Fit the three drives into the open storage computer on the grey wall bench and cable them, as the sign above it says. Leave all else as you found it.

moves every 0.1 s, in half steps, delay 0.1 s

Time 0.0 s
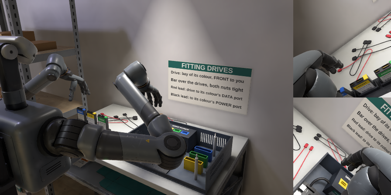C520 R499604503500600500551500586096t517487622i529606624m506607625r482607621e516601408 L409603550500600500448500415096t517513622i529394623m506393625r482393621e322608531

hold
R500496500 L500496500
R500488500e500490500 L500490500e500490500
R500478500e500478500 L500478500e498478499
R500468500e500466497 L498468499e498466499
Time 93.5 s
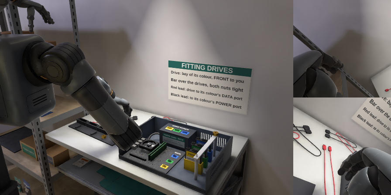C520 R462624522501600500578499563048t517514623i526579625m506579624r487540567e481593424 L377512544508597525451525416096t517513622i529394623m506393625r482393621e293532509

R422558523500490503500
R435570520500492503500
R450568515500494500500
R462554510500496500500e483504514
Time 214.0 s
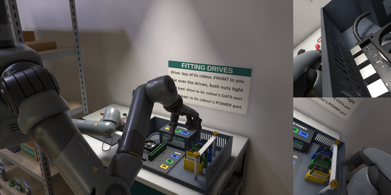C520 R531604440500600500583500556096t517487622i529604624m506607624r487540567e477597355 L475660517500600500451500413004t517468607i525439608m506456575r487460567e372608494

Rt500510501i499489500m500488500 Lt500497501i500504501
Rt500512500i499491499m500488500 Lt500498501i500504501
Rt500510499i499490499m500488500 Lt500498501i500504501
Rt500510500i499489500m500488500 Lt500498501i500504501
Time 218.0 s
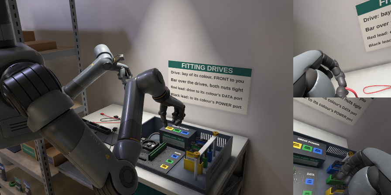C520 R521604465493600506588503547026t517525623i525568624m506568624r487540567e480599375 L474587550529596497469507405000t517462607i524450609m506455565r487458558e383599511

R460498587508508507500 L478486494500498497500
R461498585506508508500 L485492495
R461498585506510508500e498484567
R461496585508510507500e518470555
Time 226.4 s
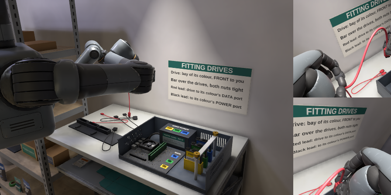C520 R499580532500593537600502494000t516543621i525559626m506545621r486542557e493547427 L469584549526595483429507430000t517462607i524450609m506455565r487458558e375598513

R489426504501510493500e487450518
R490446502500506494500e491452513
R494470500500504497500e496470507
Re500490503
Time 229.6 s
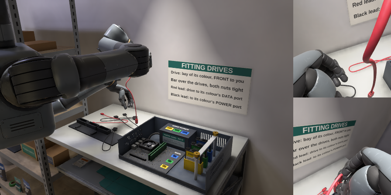C520 R497565533507593537599498487000t516543621i525559626m506545621r486543557e491535431 L473622554526593473452488413029t517476623i525432625m506430625r487460567e374605502

L521556494493486502500t500496500i500502500m500502500r500500499
R501500498 L520550496493488502500t500500501i500499500r500500501
L515544497495490503500i500499500
L513536498496492502500t500501500
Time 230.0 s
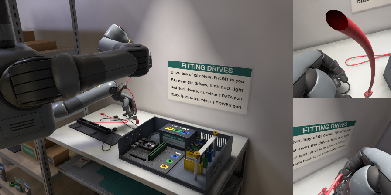C520 R497565533507593537599498487000t516543621i525559626m506545621r486543557e491535431 L477634552527592470461482410025t517474624i525433624m506432624r487460566e378606499

L510524498497494500500
L504510498
hold
hold
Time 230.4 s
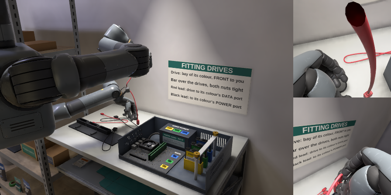C520 R497566533507593537599498487000t516543621i525559626m506545621r486543557e491535431 L479638552527591470464480409026t517474624i525432625m506432624r487460567e380607498

hold
hold
hold
hold
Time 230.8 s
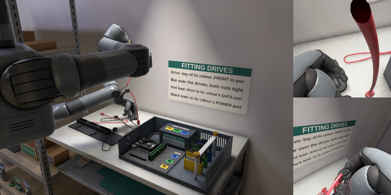C520 R497566533507593537599498487000t516543621i525559626m506545621r486543557e491535431 L478638552527591470464480409026t517475624i525432625m506432624r487460567e380607497

hold
hold
hold
hold
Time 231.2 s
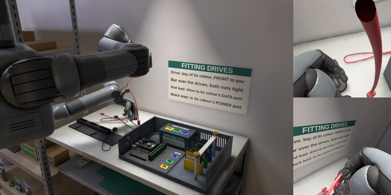C520 R497565533507593537599498487000t516543621i525559626m506545621r486543557e491535431 L478638552527591470464480409026t517475624i525432625m506432624r487460567e380607497

hold
hold
hold
hold
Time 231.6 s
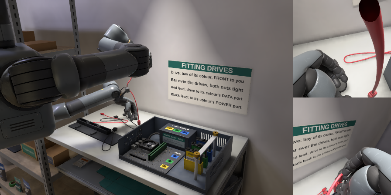C520 R497565533507593537599498487000t516543621i525559626m506545621r486543557e491535431 L478638552527591470464480409026t517475624i525432625m506432624r487460567e380607497

hold
L501500493500486500500
L500502484500472500500
L501502480500468500500
L501500480500468500500
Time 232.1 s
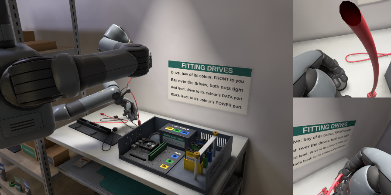C520 R497566533507593537599498487000t516543621i525559626m506545621r486543557e491535431 L478638551530591472473480406026t517475624i525432625m506432624r487460567e381608495

L501500480500466500500e505504485
L503502481497466500500e500502497
L503502481497466500500e507502492
L503502481500466500500e509502492
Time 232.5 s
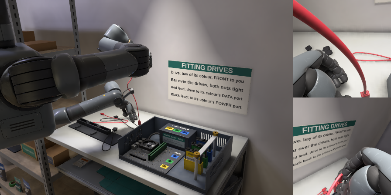C520 R497565533507593537599498487000t516543621i525559626m506545621r486543557e491535431 L479638547536591480498480402026t517475624i525432625m506432624r487460567e382609491

L508502478500468500500e510498501
L513500479500470500500e513496509
L524500484500480500500e521490518
L535500490e528490516
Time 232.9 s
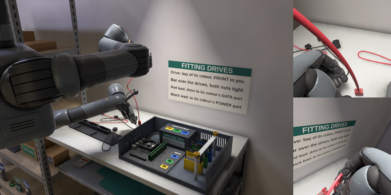C520 R497565533507593537599498487000t516543621i525559626m506545621r486543557e491535431 L481639543540591489521479405026t517475624i525432625m506432624r487460567e385609490

L525500495e522494508
L511500496
hold
hold
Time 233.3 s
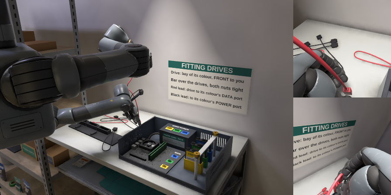C520 R497566533507593537599498487000t516543621i525559626m506545621r486543557e491535431 L486639541540591490524479405026t517475624i525432625m506432624r487460567e389608492

L497500500500498500500
hold
L501504498498500499500t500495500i500505500m500505500
L503508497498498496500
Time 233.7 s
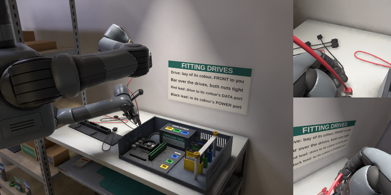C520 R497565533507593537599498487000t516543621i525559626m506545621r486543557e491535431 L486639541541591491525479406026t517475624i525432625m506432624r487460567e389608492

L501508498i500505500m500505500
L500502500500498497500t500496500i500505500m500505500
Lt500496500i500505500m500505500
Lt500496500i500505500m500505500
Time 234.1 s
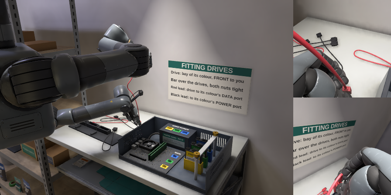C520 R497565533507593537599498487000t516543621i525559626m506545621r486543557e491535431 L486640541543590490526478406015t517469624i525438625m506438624r487460567e388608491

Lt500496500i499505500m500505500
Lt500496500i499505500m500505500
Lt500496500i499506500m500505500
Lt500499500i500502499m500503500
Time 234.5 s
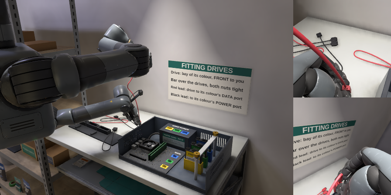C520 R497565533507593537599498487000t516543621i525559626m506545621r486543557e491535431 L486640541543590490526478406005t517465624i524443625m506444625r487460567e388608491

Lt502484494i499509496m500506496r500500499
Lt504468485i499516492m500512492r500500497
Lt507459476i498523489m500517489
Lt507463479i498525488m500513492r500500497
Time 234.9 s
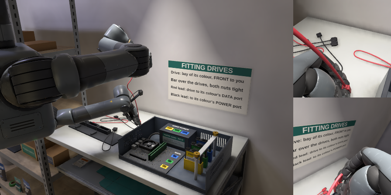C520 R497566533507593537599498487000t516543621i525559626m506545621r486543557e491535431 L486640541543590490526478406000t516461623i524443625m506451621r487460566e388608491

Li498527487r500500497
R503500500 Li498528486m500512493r500500497
R528506495500498500500 L498486496503504500500i498529486r500500497
R561516487500494500500 L495468493506506502500t508465480r500500497
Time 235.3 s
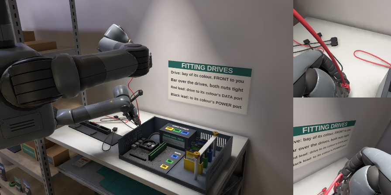C520 R497566533507593537599498487000t516543621i525559626m506545621r486543557e491535431 L486640541543590491526478406000t515458622i524443625m506453620r487460562e388608491

R596526477500490500500 L494448489509510502500
R620534469500488500500e547512443 L495436485511512502500t508464479m500512492r500499498
R625536463500488500500 L494434482511512502500
R620536459500488500500 L496434480510512504500e498494514
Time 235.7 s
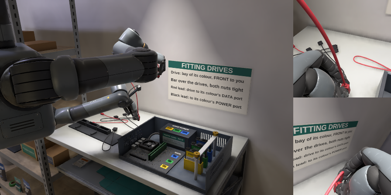C520 R516571528505593537600497494000t516543621i525559626m506545621r486543556e498538422 L485630539542591493520484403000t516459622i524443626m506454620r487459559e387608492

R610534452502486501500 L501438477510512504500i498530485r500499498e503492515
R599532443502486501500 L508444472509512502500
R584530433501486498500 L517452468509512502500
R574530424501484498500 L524456463509510502500
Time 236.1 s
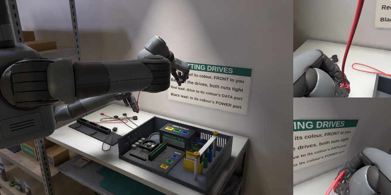C520 R539579518500593537600498504000t516543621i525559626m506545621r486543556e506541408 L485617534540592497511492401000t515459622i524443626m506454620r487458557e387607495

R561530418500484500500e525506410 L532464457507508501500
R549530416500484500500 L540474447507508501500
R538532419500484500500 L551484438506506502500e543490493
R528538424500486500500 L559492429504506501500e547482506
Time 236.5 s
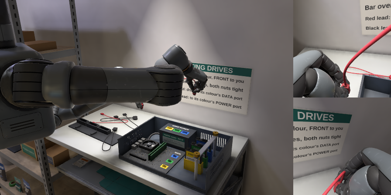C520 R553585501497593538599497516000t516543621i525559626m506545621r486543556e511544389 L491609525538592500504498400000t515459622i524443626m506454620r487458556e394606494

R521540436500488500500 L568504421503504500500e551474518
R515544446499488502500 L573516415503504500500e559472508
R508548460499490502500 L574526411t509464480i498530484r500499500e564478481
R505554470500492500500 L576536409502504501500e564482460
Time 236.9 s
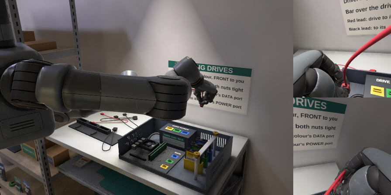C520 R558595485492593537596498526000t516543621i525559626m506545621r486543556e511547372 L508610506538593502501501400000t515459622i524443626m506454620r486458556e409600494

R501556477500494500500 L570548413e556484453
R499556483500496500500 L562558422501502498500
R495558490 L548572438
R493560496500498500500 L533582452e524488478
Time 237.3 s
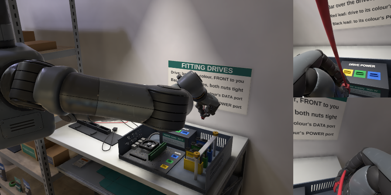C520 R558605481491593536595498530000t516543621i525559626m506545621r486543556e511550370 L520620489537593502500503400000t516459622i524443626m506454620r486457556e418597486

R492556501 L520584467e517488496
R490550502 L510578482i498531484m500512493e512490505
R492540501 L504562490e507496504
R494526500 L501544493e505496504
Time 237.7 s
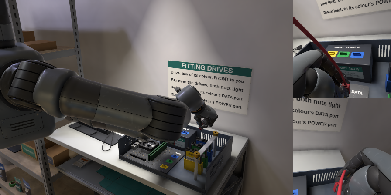C520 R556618480490593536595498531000t516543621i525559626m506545621r486543556e509556370 L526637481537593502499503400000t516459622i524443626m506454620r486457556e422594483

R497514500 L500524494e503496503
L500508500i498532484m500512492e500498503
L499500502
hold
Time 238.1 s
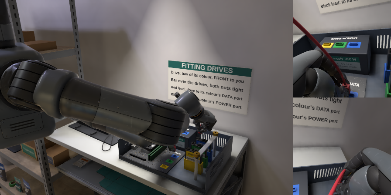C520 R555622480490593536595498531000t516543621i525559626m506545621r486543556e509559371 L526643480538593502499502400000t516459622i524443626m506455621r486457556e423594484

hold
hold
R500498500
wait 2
R502496501500490500500
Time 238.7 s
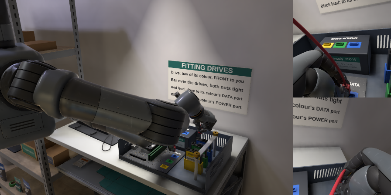C520 R555621480490593536595498531000t516543621i525559626m506545621r486543556e509559371 L526643481538593502499502400000t516459623i524443626m506455621r486457556e423594484

R502494501500478500500 Lt510463479i498533483m500512492
R503494500500476500500
R503498500500480500500
L500500500
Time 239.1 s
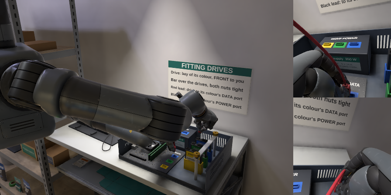C520 R556620481485593535590498544000t516543621i525559626m506545621r486543556e509556370 L526643480538593502499502400000t516460623i524444626m506456620r486457556e423594484

R500498500500496500500
hold
hold
hold
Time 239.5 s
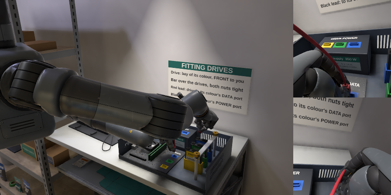C520 R556620481484593534588498547000t516543621i525559626m506545621r486543556e510555370 L526643481538593502499502400000t517460623i524444626m506456620r486457556e423594484

hold
hold
R500502500
hold
hold
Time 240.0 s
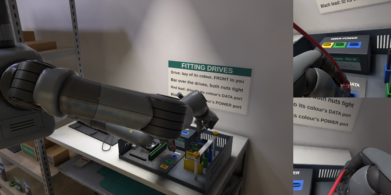C520 R556621481484593534588498547000t516543621i525559626m506545621r486543556e510555370 L526643481538593502499502400000t517460623i524444626m506456620r486457556e423594484

hold
R499498502500488500500
R500496500500478500500
R503494500500476500500
R502494501500480500500e506474508
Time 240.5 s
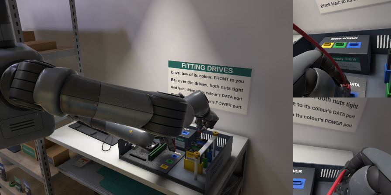C520 R556620481482593533584498554000t516543621i525559626m506545621r486543556e510553371 L526643481538593502499502400000t517460623i524444626m506456620r486457556e423594484

R502498501
hold
Lt509463480i498534482
hold
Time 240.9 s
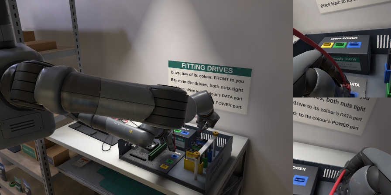C520 R556620481479593531579498561000t516543621i525559626m506545621r486543556e511550372 L526643481538593502499502400000t517460623i524444626m506456620r486457556e423594484

hold
hold
hold
R496502499500510500500 L502510504495504493500
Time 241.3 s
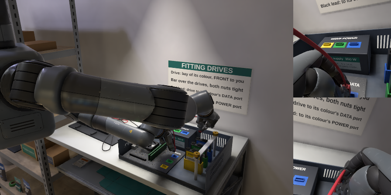C520 R556620481479593531579498561000t516543621i525559626m506545621r486543556e511550372 L526643481538593502499502400000t516460623i524444626m506456620r486457556e423594484

R493506499501520498500 L505518507492506488500
R490508499501526498500 L502514507
R490506499501526498500
R491508498501526498500
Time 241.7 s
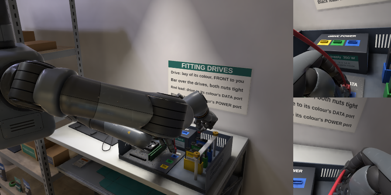C520 R555621481484593534587497549000t516543621i525559626m506545621r486543556e510554370 L527646481542591497496499400000t516460623i524444626m506456620r486457556e420596486

R493508499501526498500
R492506501501524498500
R492506501500522500500
R494504500500514500500
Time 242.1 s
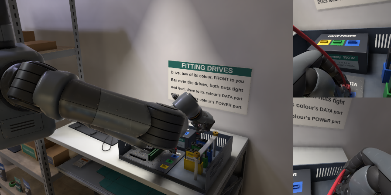C520 R553622481492592537595496532000t516543621i525559626m506545621r486543556e508560370 L527646481542591497496499400000t516460623i524444626m506456620r486457556e420596486

hold
hold
hold
R500500500
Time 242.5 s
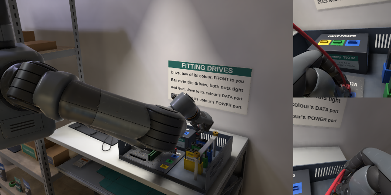C520 R553623481493592538596496528000t516543621i525559626m506545621r486543556e508562370 L527646481542591497497499400000t516460623i524444626m506456620r486457556e420596486

R500502500e503492503 L500502500
R502510501498496499500 L500508500
R503516500 L500514500501498498500
R500516500 L498514499
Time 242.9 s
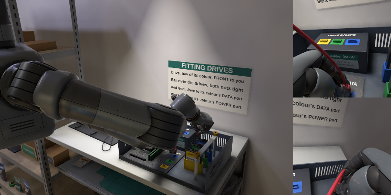C520 R553624481493593537595495529000t516543621i525559626m506545621r486543556e508561370 L527647481543590498497499400000t516460623i524444626m506456620r486457556e420595485

R500516500 L498514499
R498516499 L498514499t510463480i498534481
R497518497 L498516499
R498518499499500502500 L498516499
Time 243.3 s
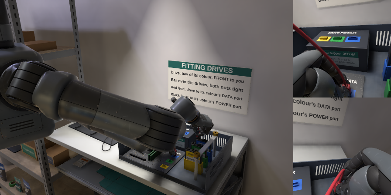C520 R553626481494593537595495530000t516543621i525559626m506545621r486543556e508562371 L527649481544590499497500400000t517460623i524444626m506457620r486457556e420596484

hold
hold
R503510497
R504506498
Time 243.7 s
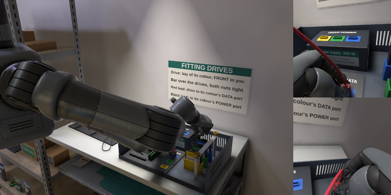C520 R553626481494592537595495530000t516544621i525559626m506545621r486543556e507563371 L527649481544590499497500400000t517460623i524444626m506458620r486457556e420596484

R504506498
R505506497
hold
hold
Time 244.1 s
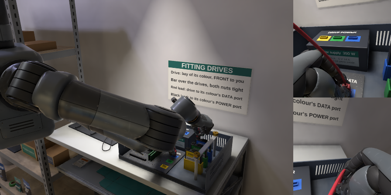C520 R553626480493593537595495530000t516543621i525559626m506545621r486543556e508562371 L527649481544590499497500400000t517460623i524444626m506458619r486457556e420596484

R499506502
R495506503
hold
R499506502
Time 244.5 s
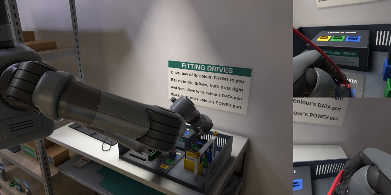C520 R553626481493593537595495530000t516543621i525559626m506545621r486543556e507563371 L527649481544590499497500400000t517460623i524444626m506458619r486457556e420596484

R501506498 Lt508464480i497535480
R503508497
R503512497
R501516498
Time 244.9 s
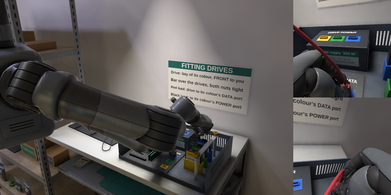C520 R553626481493593537595495530000t516543621i525559626m506545621r486543556e507563371 L527649481544590499497500400000t517460623i524444626m506458619r486457556e420596484

hold
R500516497
hold
hold
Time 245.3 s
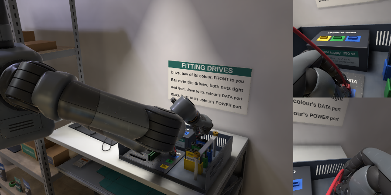C520 R553626481494592537595495530000t516544621i525559626m506545621r486543556e507563371 L527649481544590499497500400000t517460623i524444626m506458619r486457556e420596484

hold
hold
R503520497497494503500 L498516499499494504500e508494497
R503524497499492502500 L498520499499492504500e512490495
R500528497499502502500 L498524499499502502500e504494511
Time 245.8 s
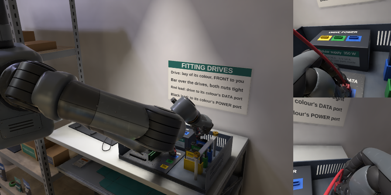C520 R553626481492592537595495532000t516544621i525559626m506545621r486543556e507563371 L526649481544590500500500400000t517460623i524444626m506458619r486457556e421595484

R497532497497514503500 L497528500497512503500e493500520
R498534499497508503500 L497532500t507460475i498529486
R500536497497498503500 L498532499499498504500
L498530499
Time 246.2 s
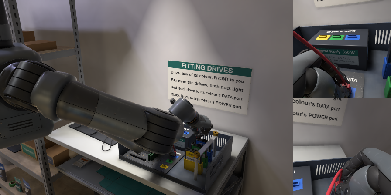C520 R553627481495592538596494528000t516544621i525559626m506545621r486543556e507564371 L526650481545589498495500400000t517458623i524442627m506458619r486457556e421594487

R500532497
L496526505496498505500t506464478
R497532500495500503500
hold
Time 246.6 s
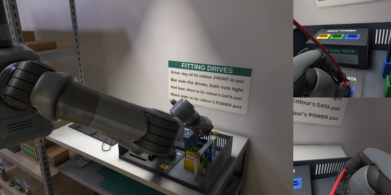C520 R553628480494592539595494529000t516544621i525559626m506545621r486543556e507564371 L527651480545589499497500400000t517456622i525440627m506459619r486457556e421594486

hold
R499520502 L498518506
R500510503 L499508507
R502502504 L501502508
